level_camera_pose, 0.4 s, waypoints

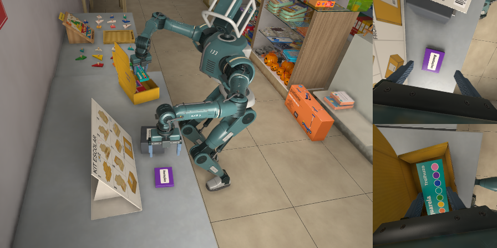R -216 831 1414, -12 97 23, 86 -1 51, 56. L -34 837 779, -1 100 1, 99 0 15, 102. Base. Camera 972, 4 65 76, 100 -7 0
R446708604488597523586499551056 L492709445499600501599500515102 B500500500

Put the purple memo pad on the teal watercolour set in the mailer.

R446708604488597523586499551053 L492710439500600500599500514102
